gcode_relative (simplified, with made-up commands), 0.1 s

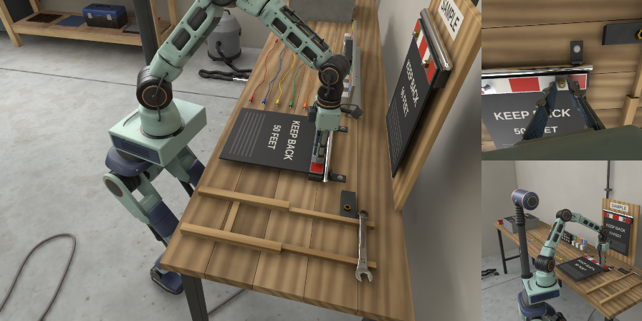R 542 120 56, 0 -1 -100, 42 -91 1, 27. Base. Camera 696 -689 750, -35 65 -67, 89 46 -1

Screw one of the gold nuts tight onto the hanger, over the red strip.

G91 G1 X-0.2 Y0.0 Z0.3 A-0.1 B0.2 C12.1 S27.1
